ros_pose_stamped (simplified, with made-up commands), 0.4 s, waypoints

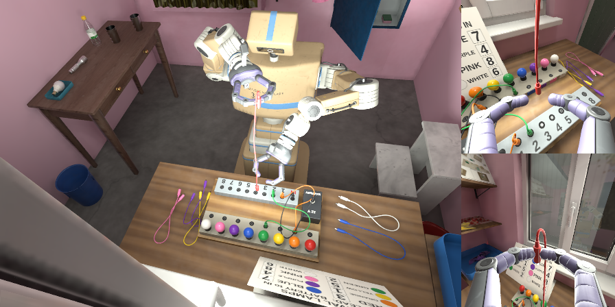R 602 38 563, 86 50 -7, 50 -87 0, 5, tips 0 -12 129, 0 10 130. L 604 42 189, 72 -41 -55, -50 -87 0, 28, tips 0 23 131, 0 -22 131. Base. Camera 1113 140 1048, -56 -22 -80, -24 97 -10
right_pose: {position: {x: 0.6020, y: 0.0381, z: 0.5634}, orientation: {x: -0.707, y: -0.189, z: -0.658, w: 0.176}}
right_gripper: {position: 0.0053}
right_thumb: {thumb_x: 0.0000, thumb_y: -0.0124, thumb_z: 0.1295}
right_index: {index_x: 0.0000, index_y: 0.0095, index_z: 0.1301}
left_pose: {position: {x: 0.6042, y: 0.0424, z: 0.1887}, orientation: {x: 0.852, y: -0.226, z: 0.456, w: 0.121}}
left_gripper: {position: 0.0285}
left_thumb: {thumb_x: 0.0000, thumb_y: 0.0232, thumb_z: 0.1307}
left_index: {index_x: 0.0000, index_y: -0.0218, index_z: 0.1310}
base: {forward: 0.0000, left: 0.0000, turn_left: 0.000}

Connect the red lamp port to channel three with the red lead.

right_pose: {position: {x: 0.6013, y: 0.0381, z: 0.5638}, orientation: {x: -0.706, y: -0.190, z: -0.659, w: 0.176}}
right_gripper: {position: 0.0000}
right_thumb: {thumb_x: 0.0000, thumb_y: -0.0047, thumb_z: 0.1255}
right_index: {index_x: 0.0000, index_y: -0.0027, index_z: 0.1227}
left_pose: {position: {x: 0.6330, y: 0.0234, z: 0.1702}, orientation: {x: 0.850, y: -0.226, z: 0.460, w: 0.122}}
left_gripper: {position: 0.0288}
left_thumb: {thumb_x: 0.0000, thumb_y: 0.0232, thumb_z: 0.1302}
left_index: {index_x: 0.0000, index_y: -0.0227, index_z: 0.1311}
base: {forward: -0.0001, left: 0.0001, turn_left: 0.000}
